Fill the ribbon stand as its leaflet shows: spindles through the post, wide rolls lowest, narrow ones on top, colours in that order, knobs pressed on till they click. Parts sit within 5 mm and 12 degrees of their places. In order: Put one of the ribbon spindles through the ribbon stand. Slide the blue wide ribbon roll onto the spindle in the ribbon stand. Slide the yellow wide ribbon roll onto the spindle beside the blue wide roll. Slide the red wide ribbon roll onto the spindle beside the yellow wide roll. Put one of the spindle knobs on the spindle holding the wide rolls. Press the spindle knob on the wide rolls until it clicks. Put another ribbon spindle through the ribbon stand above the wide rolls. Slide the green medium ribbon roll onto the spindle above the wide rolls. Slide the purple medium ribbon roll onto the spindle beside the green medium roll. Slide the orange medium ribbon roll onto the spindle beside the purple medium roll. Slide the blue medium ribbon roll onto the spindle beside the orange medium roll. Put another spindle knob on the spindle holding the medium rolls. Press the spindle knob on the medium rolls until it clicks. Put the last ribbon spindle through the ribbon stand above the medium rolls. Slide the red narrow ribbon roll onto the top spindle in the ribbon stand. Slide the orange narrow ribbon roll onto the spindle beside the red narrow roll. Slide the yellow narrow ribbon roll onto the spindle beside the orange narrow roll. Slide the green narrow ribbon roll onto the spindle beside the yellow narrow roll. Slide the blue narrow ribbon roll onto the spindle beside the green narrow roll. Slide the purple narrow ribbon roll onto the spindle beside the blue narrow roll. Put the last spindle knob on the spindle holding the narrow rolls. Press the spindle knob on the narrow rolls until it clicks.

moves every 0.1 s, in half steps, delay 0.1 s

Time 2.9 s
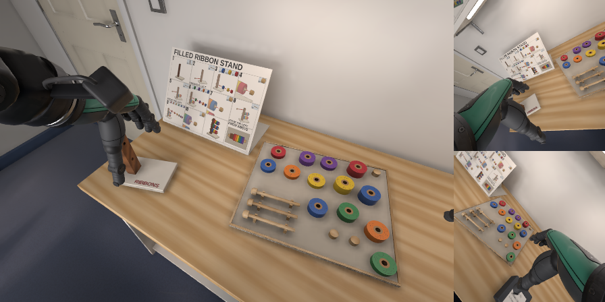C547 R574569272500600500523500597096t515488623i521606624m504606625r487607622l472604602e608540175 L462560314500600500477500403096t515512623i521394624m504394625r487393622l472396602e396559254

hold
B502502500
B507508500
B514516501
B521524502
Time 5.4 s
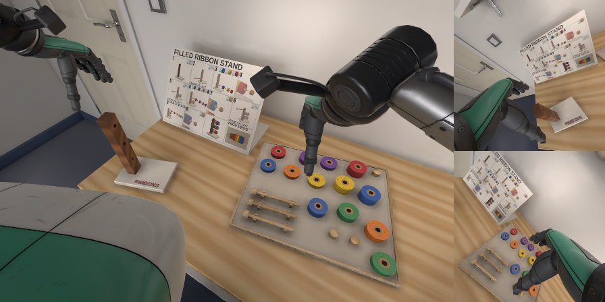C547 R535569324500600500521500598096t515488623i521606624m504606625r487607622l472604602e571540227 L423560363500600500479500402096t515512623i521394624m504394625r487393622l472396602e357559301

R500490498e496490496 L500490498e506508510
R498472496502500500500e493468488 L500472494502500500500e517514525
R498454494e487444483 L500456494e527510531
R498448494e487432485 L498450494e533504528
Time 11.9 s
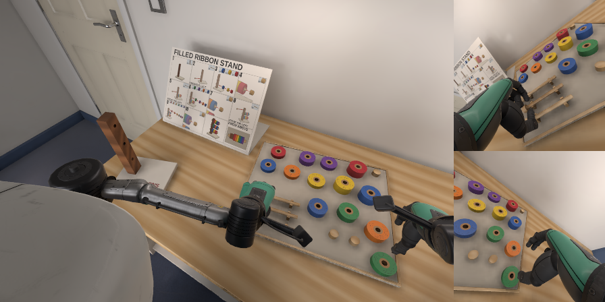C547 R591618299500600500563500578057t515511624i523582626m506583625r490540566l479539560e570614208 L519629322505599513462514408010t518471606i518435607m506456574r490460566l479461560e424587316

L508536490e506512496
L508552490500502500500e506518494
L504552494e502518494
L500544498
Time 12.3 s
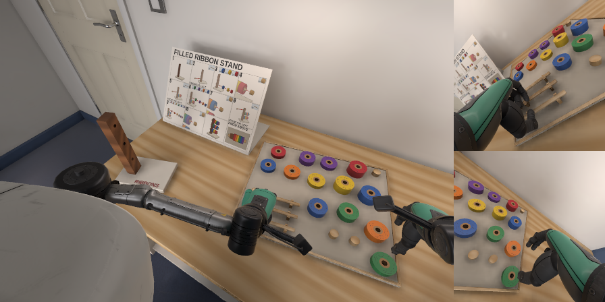C547 R591619299500600500563500578057t515511624i523582626m506583625r490540566l479539560e570614208 L521637321505599513461514409010t518471606i518435607m506456574r490460566l479461560e425589315

L500530498
L500516498
hold
L500500500
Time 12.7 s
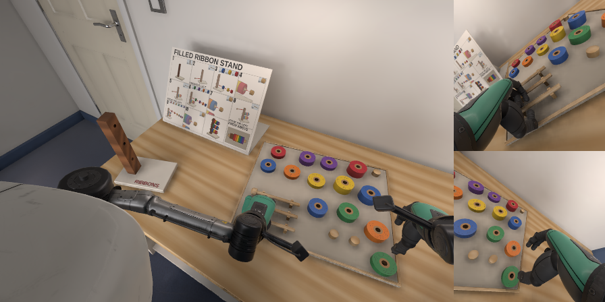C547 R591618299500600500563500578057t515511624i523582626m506583625r490540566l479539560e570614208 L521642321505599513461514409010t518471606i518436607m506456574r490460566l479461560e425592314

hold
Li499500501
Lt500495500i500504501
Li500505500
Li501505500
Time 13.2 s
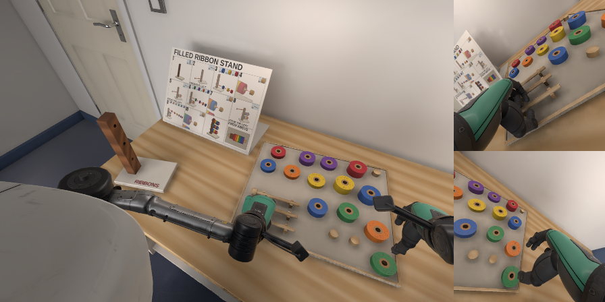C547 R591618299500600500563500578057t515511624i523582626m506583625r490540566l479539560e570614208 L521642321505599513461514409006t517468606i518437608m506456574r490460566l479461560e425592314

Lt500498500i501505500
Li501505500
Lt500498500i500505500
Lt500501499i500502499
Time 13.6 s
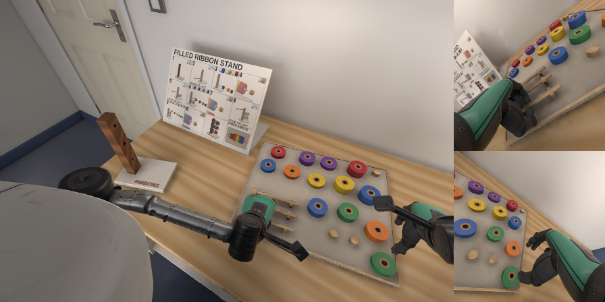C547 R591618299500600500563500578057t515511624i523582626m506583625r490540566l479539560e570614208 L521642321505599513461514409000t517465607i519443609m506456574r490460566l479461560e425592314

Lt501497498i501504497m500500498r500500498l500500498
Lt501493496i502507495m500500497r500500497l501500497
Lt501492496i502508495m500500497
L500486500t501491496i501508496m500500497r500500497l501499497
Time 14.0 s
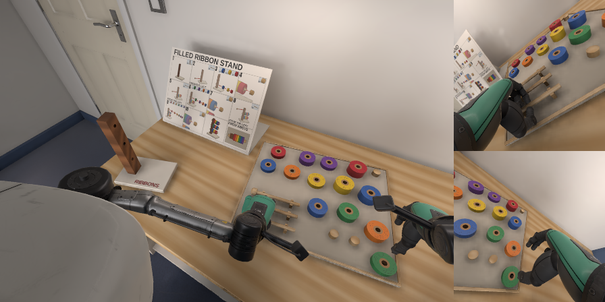C547 R591618299500600500563500578057t515511624i523582626m506583625r490540566l479539560e570614208 L521642321505599513461514409000t518465605i520445607m506456572r490460564l479461557e425592314

L500464500m500500497r500500497
L494438504m500500497l500500498
L485418511i501508496m500500497r500500497l500500498e485462513
L466414530502498500500e465458518
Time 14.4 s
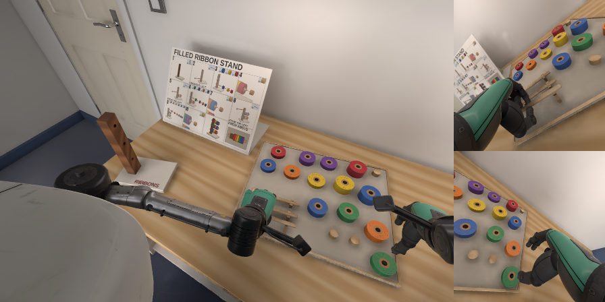C547 R591618299500600500563500578057t515511624i523582626m506583625r490540566l479539560e570614208 L520632322505599513461514409000t518464606i519445607m506456568r491460560l479460554e424588316

L445426553502498498500m500500497r499499497l500499498e441464521
L429444569502498498500e421474520
L422450574504498500500m500500497l500499498e415478514
L420452574504496500500m500499498r500499498e416478508
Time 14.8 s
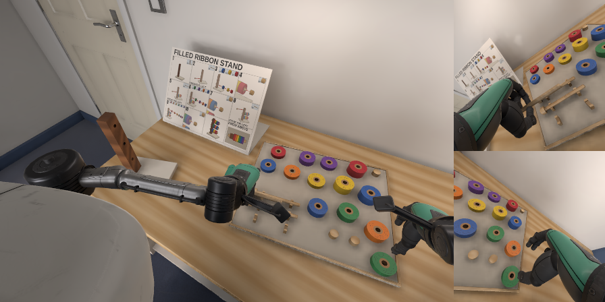C547 R591619299500600500563500578057t515511624i523582626m506583625r490540566l479539560e570614208 L507619334506599516463517409000t518464606i519445608m506456564r490459557l479459552e410582319

L422450574e418478502
L422454572502498498500e420480498
L422452574504498498500
L420454574504496500500
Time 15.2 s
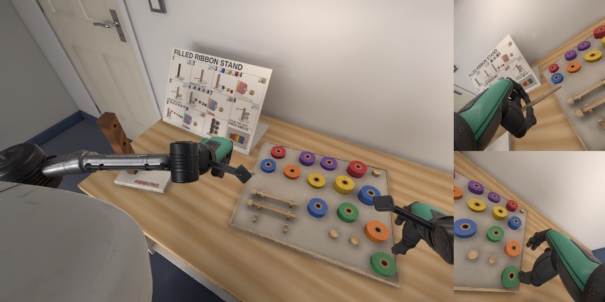C547 R591619299500600500563500578057t515511624i523582626m506583625r490540566l479539560e570614208 L491609349507598518464519409000t518464606i519445608m506455563r490458556l478459551e393578319

L422452574504496500500
L422452572
L420454572504498498500e439480483
L418456572504496498500
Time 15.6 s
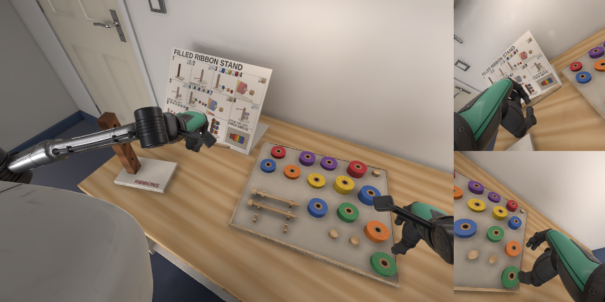C547 R591618299500600500563500578057t515511624i523582626m506583625r490540566l479539560e570614208 L476600364507598520466522408000t518464606i519445608m506455563r490458556l478459551e381575316

L414460572
L413464570502498500500
L409470568502498500500
L407474566502498498500e451492474
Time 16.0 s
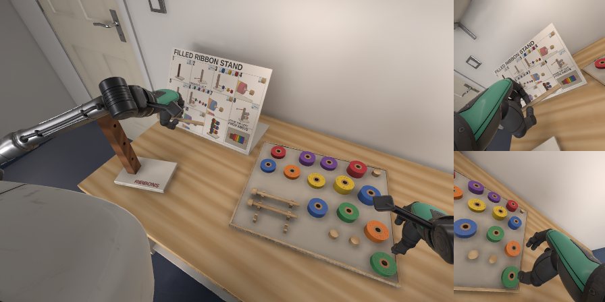C547 R591618299500600500563500578057t515511624i523582626m506583625r490540566l479539560e570614208 L461593377507597522468523408000t518464606i519445608m506455563r490458556l478459551e373573313

L403480563502498498500
L399484561
L399492557502498500500
L397494555
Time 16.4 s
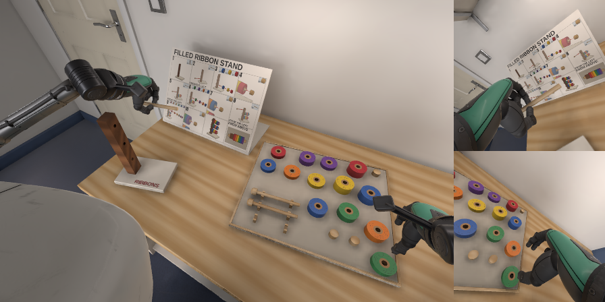C547 R591618299500600500563500578057t515511624i523582626m506583625r490540566l479539560e570614208 L439590391508597523469524408000t518464606i519445608m506455563r490458556l478459551e362572307

L395496553
L394504549502500500500e471498479
L392512543e469500474
L392524529504498500500e465504470
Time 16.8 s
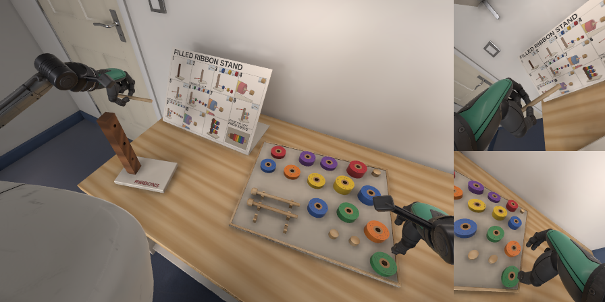C547 R591619299500600500563500578057t515511624i523582626m506583625r490540566l479539560e570614208 L420590400508597524469525408000t518464606i519445608m506455563r490458556l478459551e358573304

L395540513504496498500
L404558491504496498500
L417572472504496498500
L432580455506496498500
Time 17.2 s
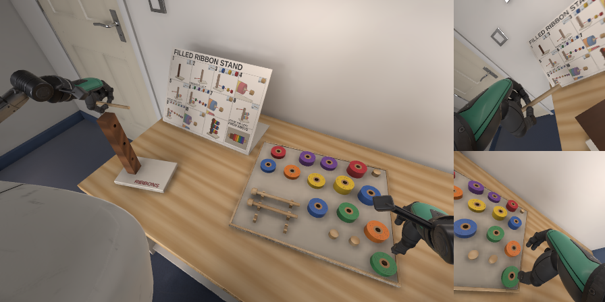C547 R591618299500600500563500578057t515511624i523582626m506583625r490540566l479539560e570614208 L398601401508596527472528408000t518464606i519445608m506455563r490458556l478459551e347576292

L445586445506496498500
L453586440506496498500
L459582442504496498500
L466572448504498498500
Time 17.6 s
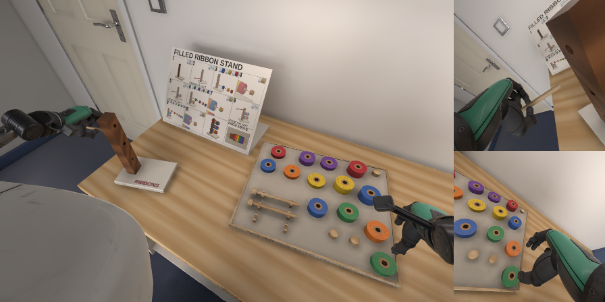C547 R591618299500600500563500578057t515511624i523582626m506583625r490540566l479539560e570614208 L388618390508595532475533409000t518464606i519445608m506455563r490458556l478459551e338576277

L474560457502498498500
L486546465
L497530474500498500500
L505516484
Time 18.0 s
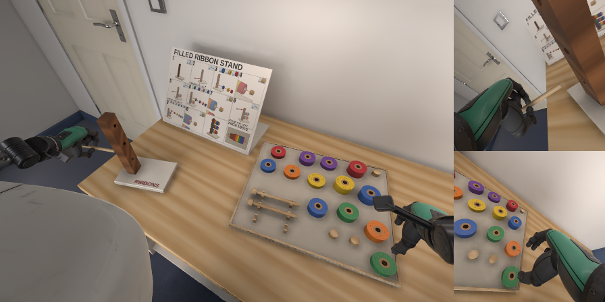C547 R591618299500600500563500578057t515511624i523582626m506583625r490540566l479539560e570614208 L384628382508594533477534409000t518464606i519445608m506455563r490458556l478459551e335575271

L506506492
L502502498
hold
hold
hold
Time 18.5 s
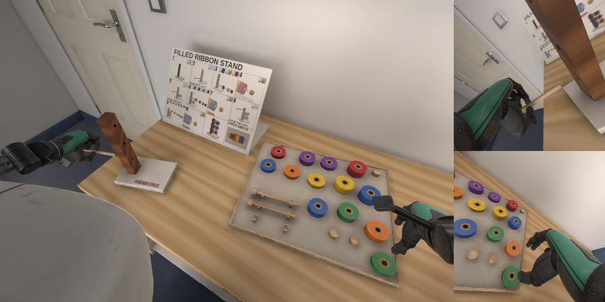C547 R591618299500600500563500578057t515511624i523582626m506583625r490540566l479539560e570614208 L385629381508594533477534409000t518464606i519445608m506455563r490458556l478459551e335575270

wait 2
Li502509495r500498500l501501502
L500498500502500500500
Lt500492496
Ll501501501
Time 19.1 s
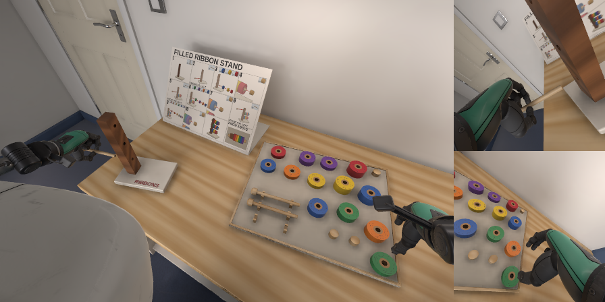C547 R591618299500600500563500578057t515511624i523582626m506583625r490540566l479539560e570614208 L385629382508594534477535409000t518464606i520445608m506455563r490457556l479460552e335575270

Lt501492496
Ll501501501
hold
hold
